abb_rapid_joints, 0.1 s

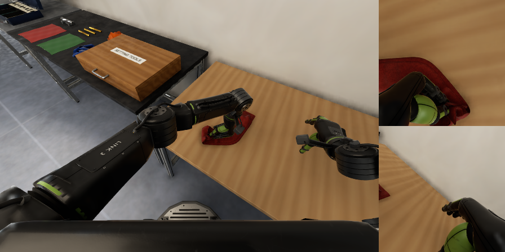R joints -6 112 -37 138 -3 -58 124, 373 -437 935, 31 -15 -94, 85 -40 35, 96, tips 15 -12 123, 21 105 124, 4 106 125, -12 107 122, -28 105 102. L joints 69 -23 -88 41 65 -89 -31, 443 -111 830, 7 71 -71, 6 70 71, 0, tips 15 -40 125, 21 -53 126, 4 -52 125, -13 -47 122, -28 -49 109. Torso joints 430. Base. Head 0 54. Camera 95 -4 1389, 58 0 -81, 0 -100 0
T_ROB_R: MoveAbsJ [-5.8,111.5,-36.7,137.8,-2.6,-57.7,124.5], vmax, fine, tool0;
T_ROB_R: g_MoveTo 96.0;
T_ROB_R: Set_thumb [15.3,-12.2,123.0];
T_ROB_R: Set_index [21.4,105.3,124.4];
T_ROB_R: Set_middle [3.9,106.1,125.3];
T_ROB_R: Set_ring [-12.3,107.2,121.8];
T_ROB_R: Set_little [-27.9,104.6,102.1];
T_ROB_L: MoveAbsJ [69.4,-22.5,-87.6,40.8,65.4,-89.2,-30.6], vmax, fine, tool0;
T_ROB_L: g_MoveTo 0.0;
T_ROB_L: Set_thumb [14.6,-40.5,124.8];
T_ROB_L: Set_index [20.9,-52.7,126.3];
T_ROB_L: Set_middle [4.0,-52.2,125.2];
T_ROB_L: Set_ring [-12.9,-47.3,121.9];
T_ROB_L: Set_little [-27.6,-49.4,109.5];
Set_torso [430.5];
Set_base [0.0,0.0,0.0];
Set_head [-0.1,54.3];

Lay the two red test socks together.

T_ROB_R: g_MoveTo 95.7;
T_ROB_R: Set_thumb [15.1,-12.1,123.0];
T_ROB_R: Set_index [21.4,105.5,124.3];
T_ROB_R: Set_middle [3.9,106.2,125.3];
T_ROB_R: Set_ring [-12.3,107.1,121.8];
T_ROB_R: Set_little [-27.7,104.2,102.0];
T_ROB_L: MoveAbsJ [69.4,-22.0,-87.5,41.6,65.5,-89.4,-30.3], vmax, fine, tool0;
T_ROB_L: Set_thumb [15.6,-47.5,120.8];
T_ROB_L: Set_index [20.9,-50.7,124.3];
T_ROB_L: Set_middle [4.0,-54.2,124.2];
T_ROB_L: Set_ring [-12.9,-54.2,121.9];
T_ROB_L: Set_little [-28.6,-55.4,109.5];
Set_base [0.0,-0.1,0.0];
